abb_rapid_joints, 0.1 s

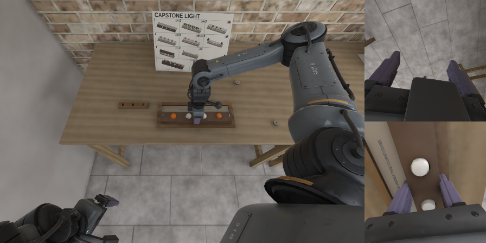R joints 86 71 -112 111 -66 -10 90, 379 -393 872, 0 0 -100, -62 78 0, 52. L joints 140 21 -132 134 -45 21 -155, 340 121 1077, 0 0 -100, 20 -98 0, 94. Torso joints 455. Base. Head -52 63. Camera 199 -50 1568, 28 -36 -89, -79 -62 0
T_ROB_R: MoveAbsJ [85.9,70.6,-112.0,111.1,-66.2,-10.4,90.1], vmax, fine, tool0;
T_ROB_R: g_MoveTo 51.7;
T_ROB_L: MoveAbsJ [140.4,21.1,-132.1,134.2,-44.8,21.2,-154.7], vmax, fine, tool0;
T_ROB_L: g_MoveTo 94.0;
Set_torso [454.9];
Set_base [0.0,0.0,0.0];
Set_head [-51.9,63.0];

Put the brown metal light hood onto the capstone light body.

T_ROB_R: MoveAbsJ [85.9,70.6,-112.0,111.0,-66.2,-10.4,90.0], vmax, fine, tool0;
T_ROB_R: g_MoveTo 66.7;
Set_base [-0.1,-0.1,0.0];
Set_head [-51.8,63.0];
